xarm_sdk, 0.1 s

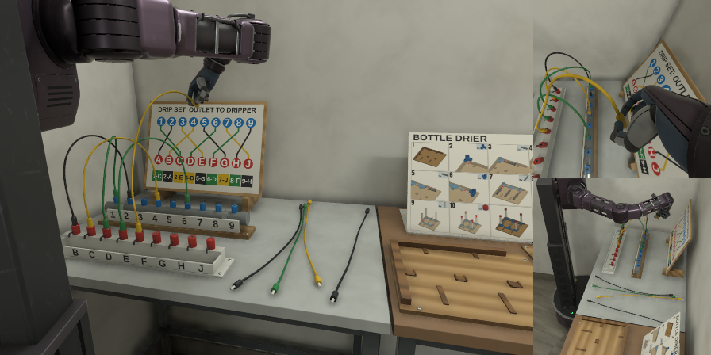R 543 -193 352, -45 11 -89, 70 66 -27, 3, tips 16 28 90, 16 49 92, 6 38 53, -9 36 47, -18 35 42. Base. Camera -484 -384 420, 96 -1 -27, -2 -100 -1
arm.set_servo_cartesian([543.1, -192.6, 351.9, -163.0, -22.0, 126.8])
arm.set_gripper_position(27)
arm.move_thumb(16.2, 28.0, 90.4)
arm.move_index(16.4, 48.6, 92.1)
arm.move_middle(5.6, 37.6, 52.6)
arm.move_ring(-8.5, 35.9, 46.7)
arm.move_little(-18.4, 34.8, 42.3)
base.move(0.0, 0.0, 0.0)

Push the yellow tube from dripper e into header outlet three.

arm.set_servo_cartesian([542.0, -192.7, 351.6, -163.1, -22.0, 126.8])
arm.set_gripper_position(0)
arm.move_thumb(16.6, 34.3, 87.9)
arm.move_index(17.0, 42.4, 89.3)
arm.move_middle(5.7, 37.6, 52.5)
arm.move_ring(-8.8, 35.2, 47.3)
arm.move_little(-18.1, 34.8, 42.2)
base.move(0.1, 0.0, 0.0)
